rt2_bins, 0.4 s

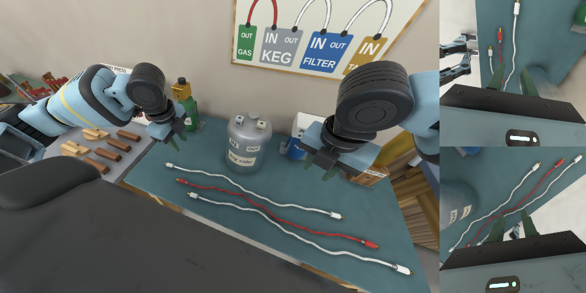R 429 -127 289, 11 -15 -98, -44 -89 9, 34. L 416 269 240, 12 -6 -99, 99 -4 13, 34. Base. Camera 168 28 604, 60 23 -77, 37 -93 0

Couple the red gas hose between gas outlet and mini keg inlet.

0 126 76 84 115 112 77 176 123 125 94 152 135 137 176 128 128 128
